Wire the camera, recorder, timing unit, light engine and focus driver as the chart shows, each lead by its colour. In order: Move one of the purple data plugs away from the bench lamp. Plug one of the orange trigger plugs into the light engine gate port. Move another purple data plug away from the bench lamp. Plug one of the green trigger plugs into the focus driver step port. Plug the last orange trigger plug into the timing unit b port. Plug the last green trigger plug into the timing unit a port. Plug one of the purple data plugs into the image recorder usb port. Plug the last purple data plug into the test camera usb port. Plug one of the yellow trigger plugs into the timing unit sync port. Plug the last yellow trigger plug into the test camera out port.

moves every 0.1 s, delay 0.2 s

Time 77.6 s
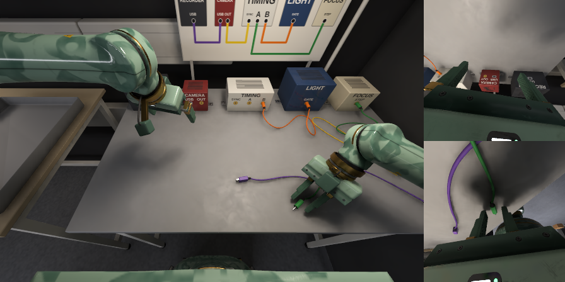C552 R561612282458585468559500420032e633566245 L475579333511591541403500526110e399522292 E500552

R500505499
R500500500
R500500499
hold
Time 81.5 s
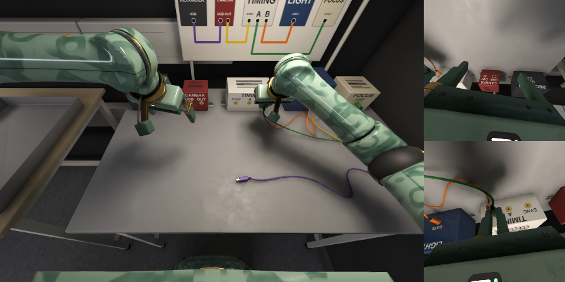C552 R548597367499585553400500499010e597572289 L475579333511591541403500526110e399522292 E500552

hold
hold
hold
R499501500
R497503500
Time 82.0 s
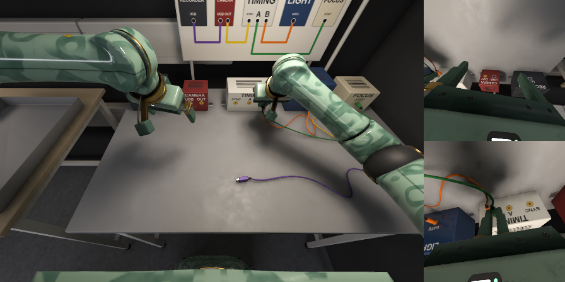C552 R548597369499585553400500499010e596572290 L475579333511591541403500526110e399522292 E500552

R495503500
R495503500
R495503500
R495503500
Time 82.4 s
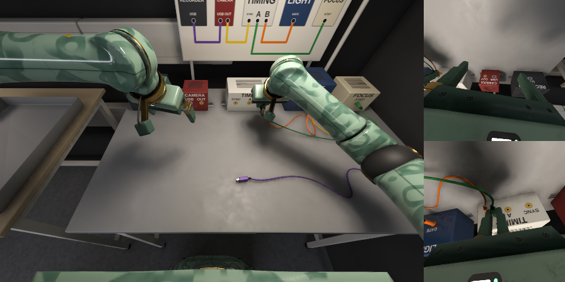C552 R546599369500585553400500499010e595572290 L475579333511591541403500526110e399522292 E500552

R495502500
R495502499
R496503499
R496503500
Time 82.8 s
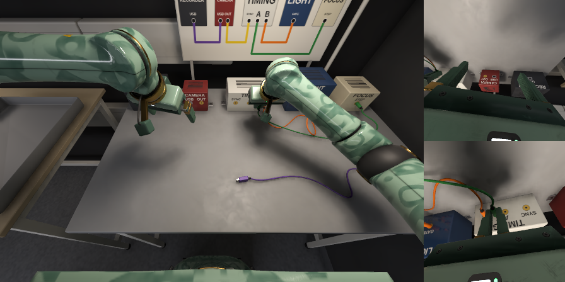C552 R544600370500585553400500499010e593573291 L475579333511591541403500526110e399522292 E500552

R495503500
R495503500
R495503500
R496502500
